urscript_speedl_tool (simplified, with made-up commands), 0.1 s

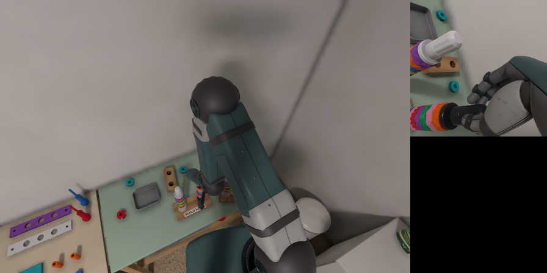R -28 832 412, 19 95 26, -78 -1 62, 17, tips 15 30 124, 23 59 124, 7 64 125. Base. Camera 1083, 0 78 63, 100 0 0

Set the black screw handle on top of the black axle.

speedl(in_tool([0.000, 0.000, 0.000, 0.19, 0.67, 0.88]), a=5)
rq_move(251)
set_thumb([-0.001, 0.015, 0.002])
set_index([0.000, -0.017, -0.006])
set_middle([-0.003, -0.010, -0.001])
set_base([0.000, 0.000, 0.00])
